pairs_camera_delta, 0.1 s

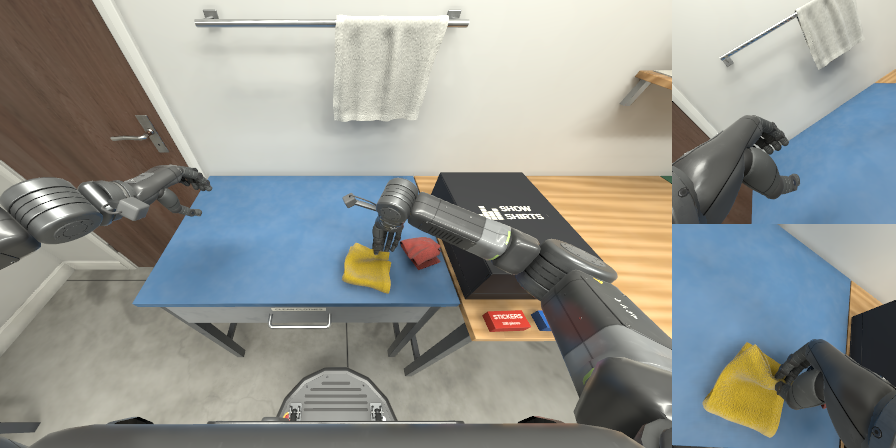R 117 75 646, -10 88 47, 25 -43 87, 0, tips 16 42 123, 21 56 126, 4 54 124, -12 49 122, -28 51 109. L -312 -57 515, 24 30 92, -15 95 -27, 46, tips 15 -16 125, 21 -77 126, 4 -78 126, -12 -78 122, -28 -80 110. Base. Head 0 48. Camera 773, 0 -66 -75

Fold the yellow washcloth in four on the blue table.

R: position x=-3 y=+2 z=-20 rotation rx=+3.7 ry=+0.6 rz=-1.0 thumb thumb_x=+1 thumb_y=+12 thumb_z=-5 index index_x=-1 index_y=-11 index_z=-4 middle middle_x=+0 middle_y=-2 middle_z=-1 little little_x=+0 little_y=+0 little_z=+0 | L: position x=+0 y=+0 z=+0 grip=+1 thumb thumb_x=+0 thumb_y=+0 thumb_z=+0 index index_x=+0 index_y=+0 index_z=+0 middle middle_x=+0 middle_y=+0 middle_z=+0 ring ring_x=+0 ring_y=+0 ring_z=+0 little little_x=+0 little_y=+0 little_z=+0 | base forward=+0 left=+0 turn_left=+0.0
